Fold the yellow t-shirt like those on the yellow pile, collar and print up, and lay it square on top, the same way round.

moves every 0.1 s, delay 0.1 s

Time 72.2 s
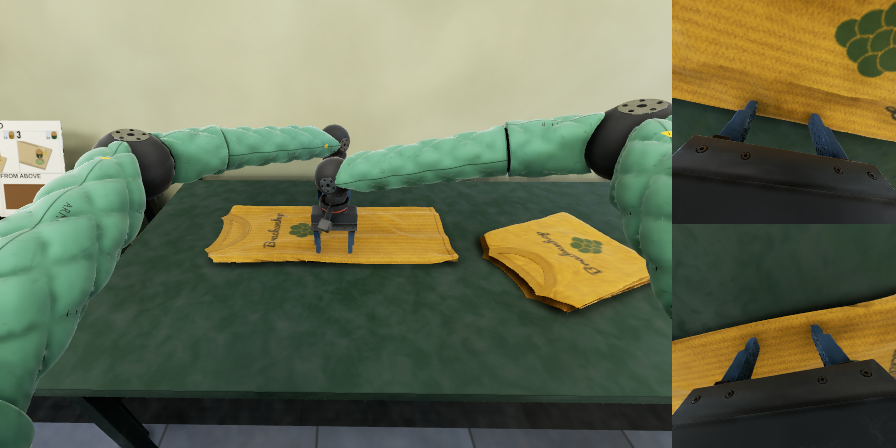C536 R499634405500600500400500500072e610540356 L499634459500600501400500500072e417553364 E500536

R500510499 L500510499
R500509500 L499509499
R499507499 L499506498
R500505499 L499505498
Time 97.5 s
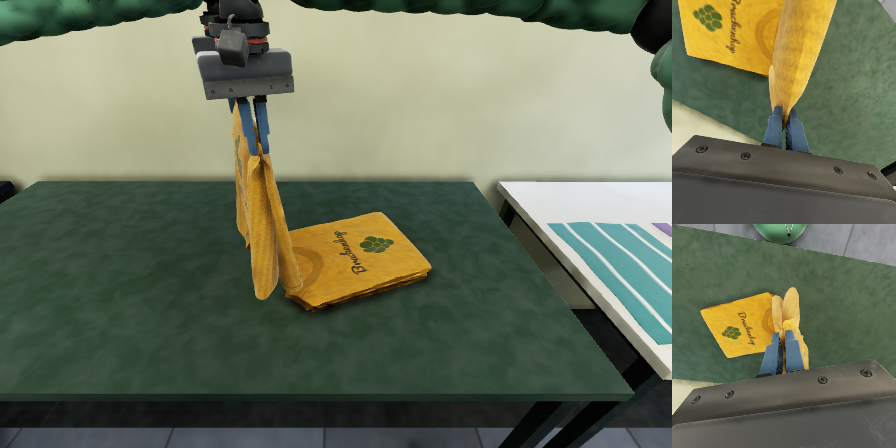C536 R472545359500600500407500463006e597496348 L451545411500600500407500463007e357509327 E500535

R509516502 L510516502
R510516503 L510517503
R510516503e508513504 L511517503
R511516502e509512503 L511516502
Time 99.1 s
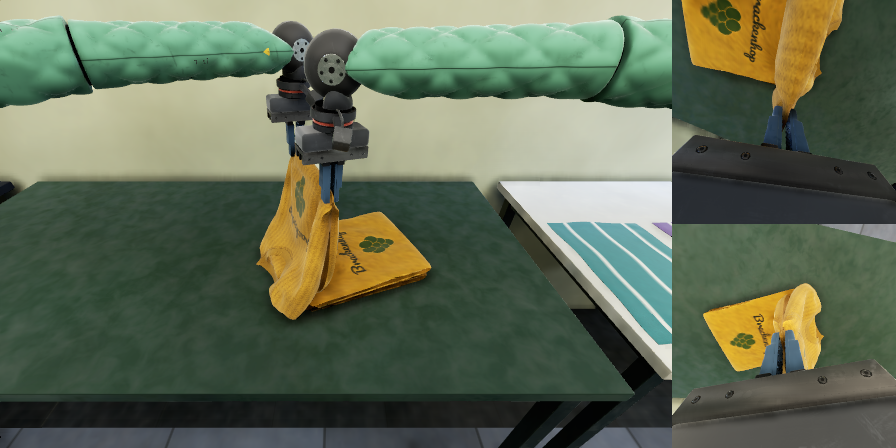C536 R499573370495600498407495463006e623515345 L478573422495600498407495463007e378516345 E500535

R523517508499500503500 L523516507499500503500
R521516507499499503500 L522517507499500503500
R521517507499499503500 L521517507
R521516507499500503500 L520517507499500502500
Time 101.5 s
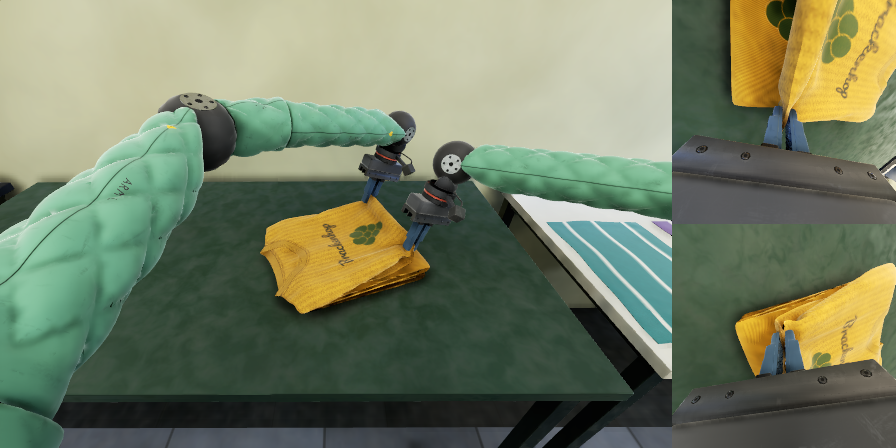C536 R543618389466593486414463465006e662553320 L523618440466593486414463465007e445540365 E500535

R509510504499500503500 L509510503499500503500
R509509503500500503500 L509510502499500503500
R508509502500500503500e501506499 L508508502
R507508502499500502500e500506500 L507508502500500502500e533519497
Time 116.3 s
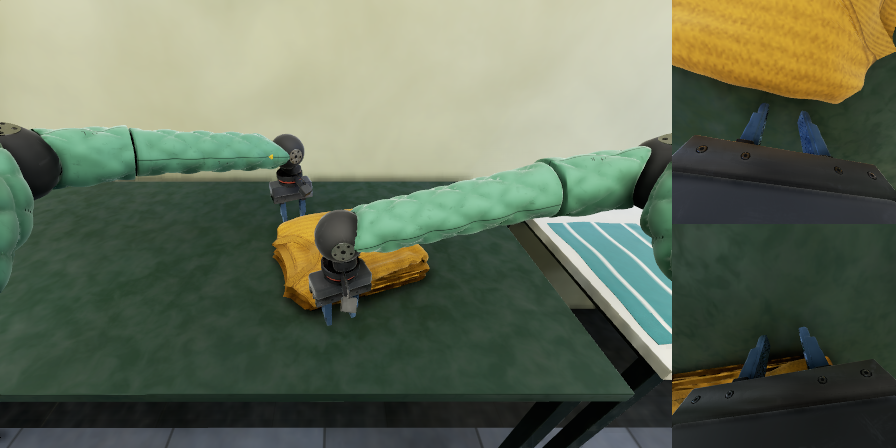C536 R503634352500600501407500463042e625550351 L469632438500600500407500463042e380546352 E500535

L500498499
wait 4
L500498498
hold
hold
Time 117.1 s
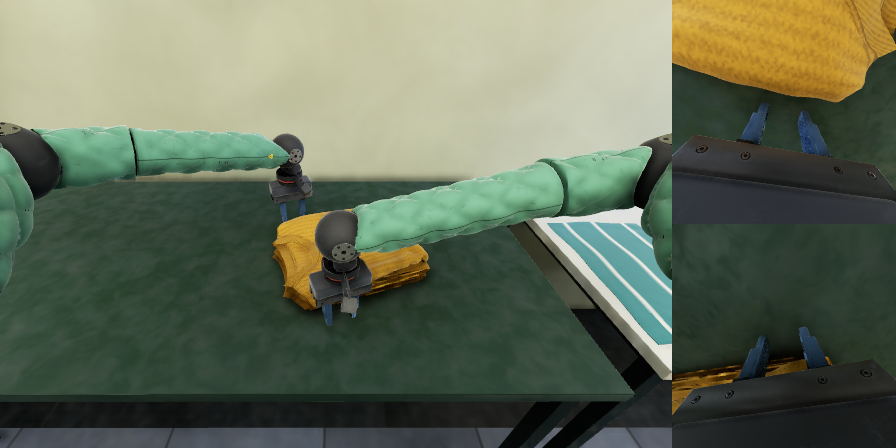C536 R503634352500600500407500463042e625550351 L469632438500600500407500463042e380546352 E500535

hold
R501491497500500500540 L499491501500500500540
R502482496500500500540 L499484502500500500540
R503475496500500500540e504488497 L498478502500500500540
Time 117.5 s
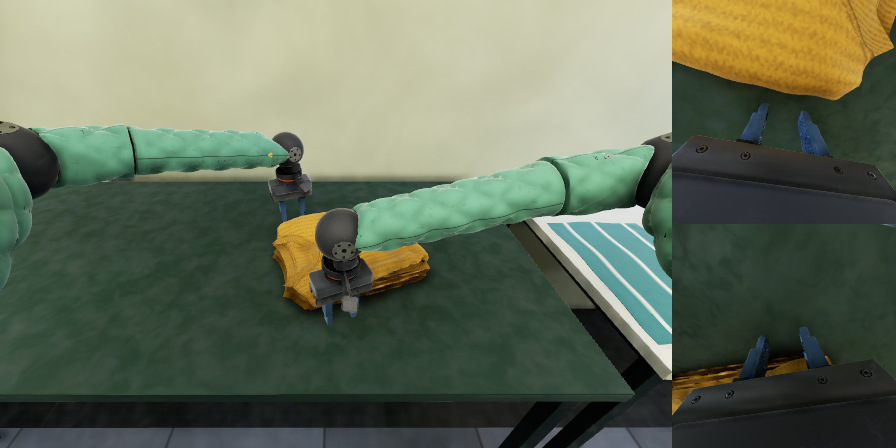C536 R503631351500600500407500463042e625549350 L469630438500600500407500463042e379546352 E500535

R503473496500500500540e503486497 L498476501500500500540
R503471496500500500540e506487496 L497473501500500500538
R504469498e506487495 L497472501
R506468499e507486494 L496470500
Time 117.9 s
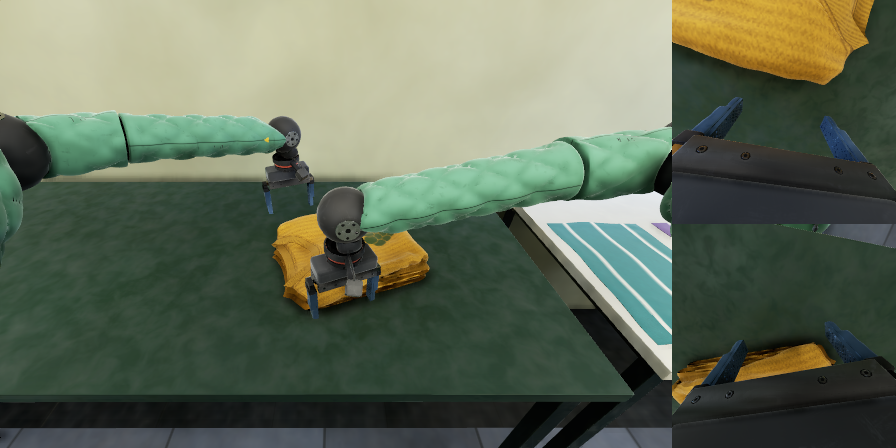C536 R504620350500600501407500463109e627542349 L468620439500600500407500463109e379542351 E500535

R506465500e509484493 L496467499
R507465501 L495467497
R507464504 L494466496e502488499
R508464508 L494464494
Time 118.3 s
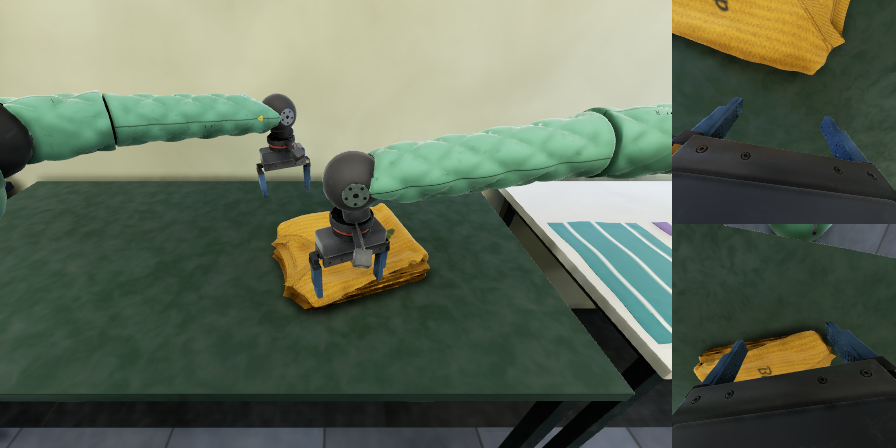C536 R507605351500600501407500463109e631534346 L465607439500600500407500463109e377536349 E500535

R509464510 L494465492
R510465512 L493466490
R510465514 L493467488
R510467517e506489493 L493468486
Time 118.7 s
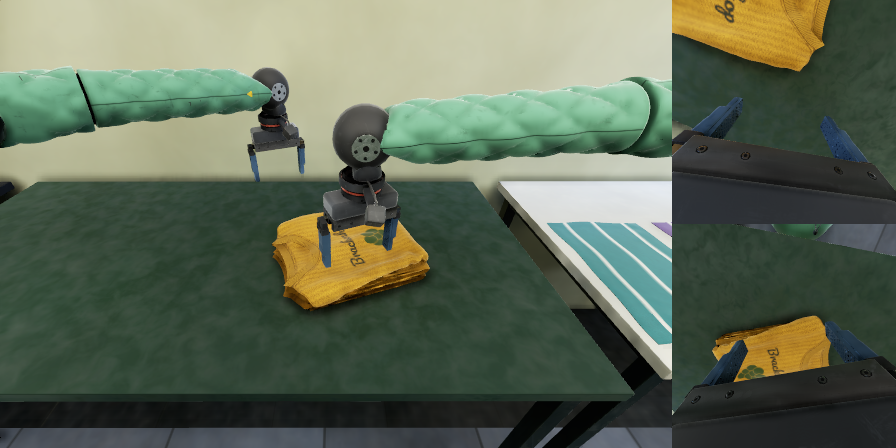C536 R511591356500600500407500463109e635528342 L463593436500600500407500463109e373529346 E500535

R510468519e504489494 L493469486
R510470519e504492495 L493470485
R510473518 L493474485
R510476519 L493476485
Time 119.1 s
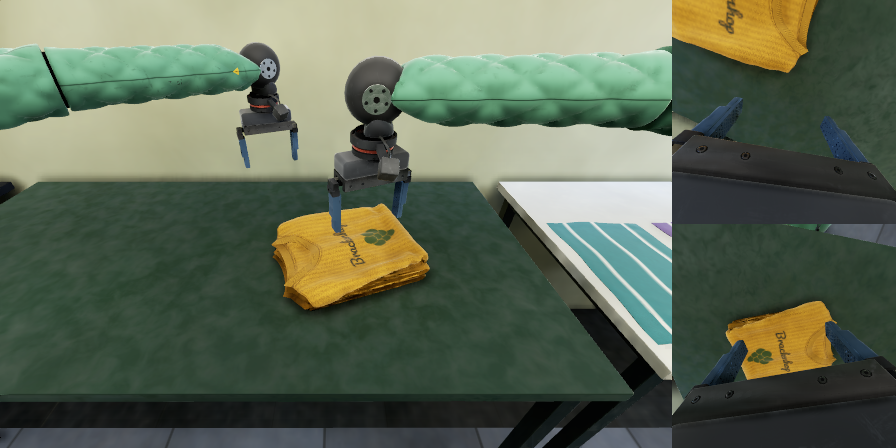C536 R515578364500600500407500463109e638522338 L459581430500600500407500463109e369523342 E500535

R509478518 L494478485
R508482515 L495481487e498495497
R507484514 L496483488e500494498
R504491507 L498490492
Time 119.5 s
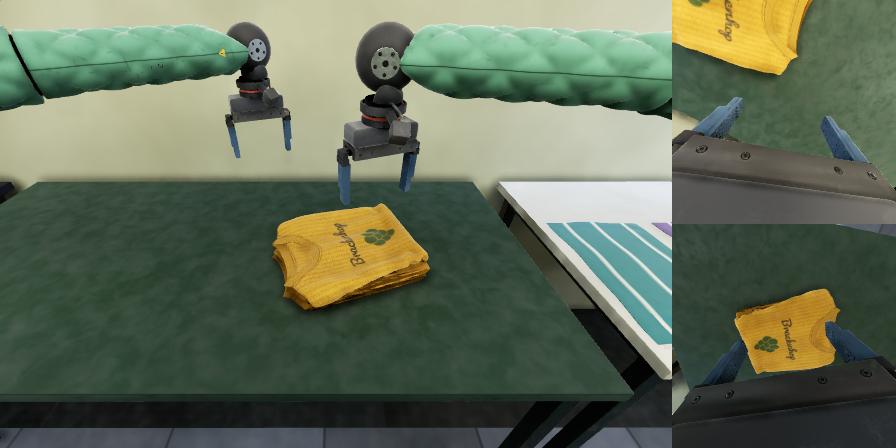C536 R519570372500600500407500463109e639520336 L457572425500600500407500463109e365519338 E500535

R502496502
hold
hold
hold
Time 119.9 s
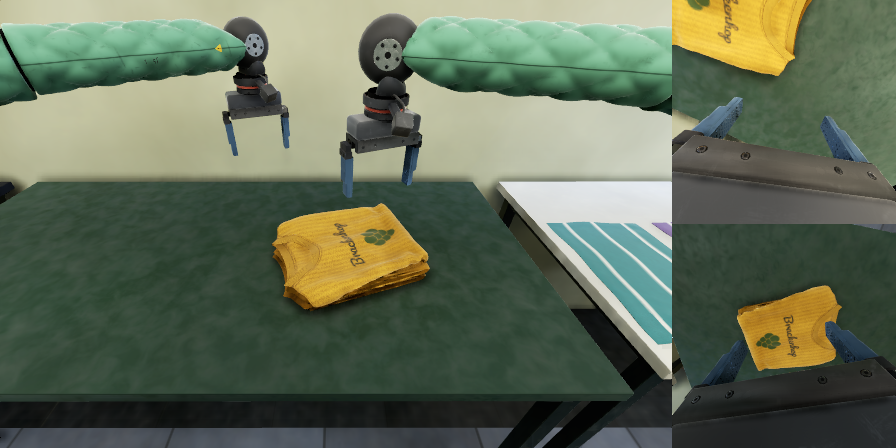C536 R520568373500600500407500463109e640519336 L456571423500600500407500463109e364518336 E500535

hold
R499498498
R499498498
hold
hold
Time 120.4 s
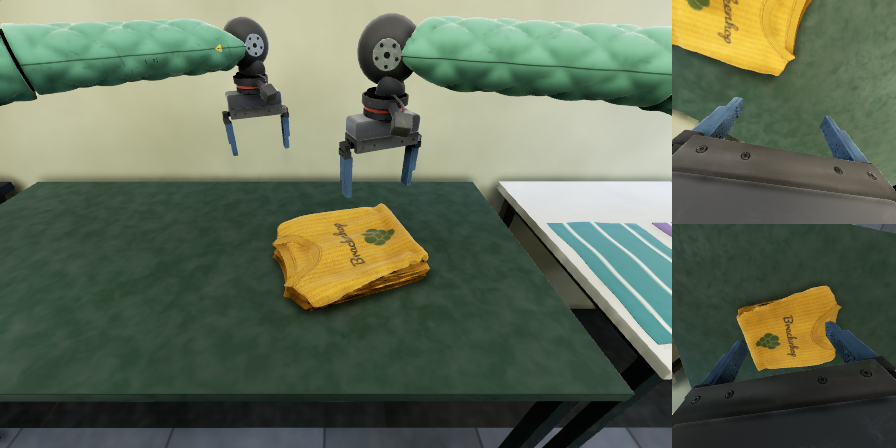C536 R519568373500600500407500463109e639519336 L456571423500600500407500463109e364518336 E500535

hold
hold
hold
hold
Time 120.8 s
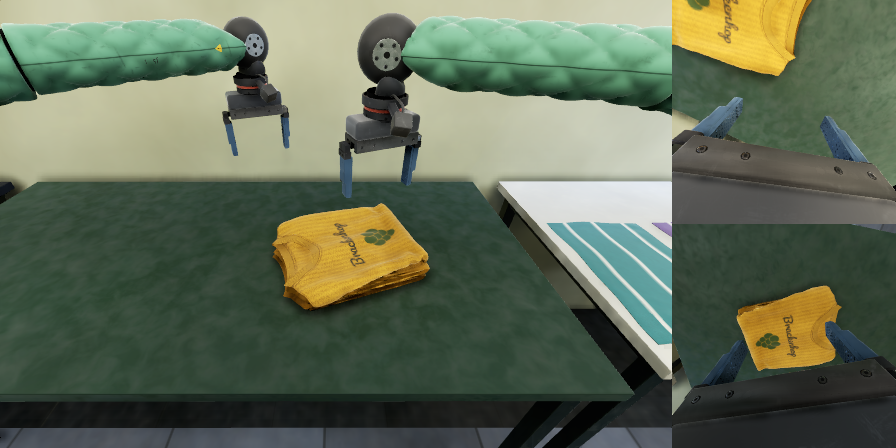C536 R519568373500600500407500463109e639519336 L456571423500600500407500463109e364518336 E500535

hold
hold
hold
hold
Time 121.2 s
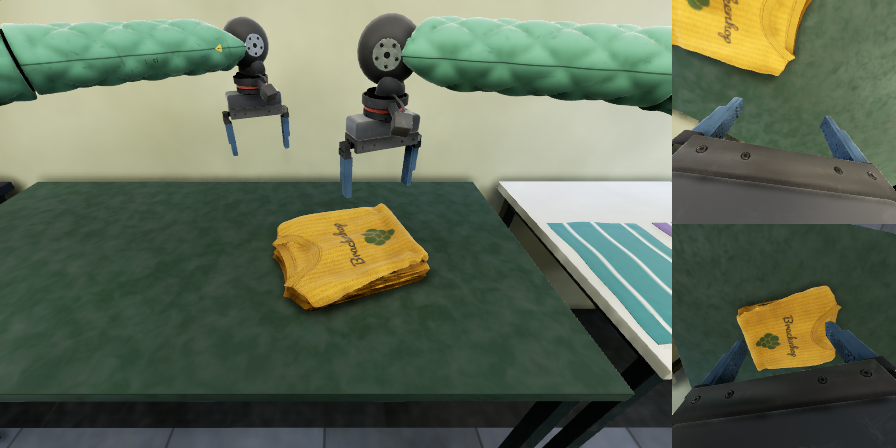C536 R519568373500600500407500463109e639519336 L456571423500600500407500463109e364518336 E500535

done
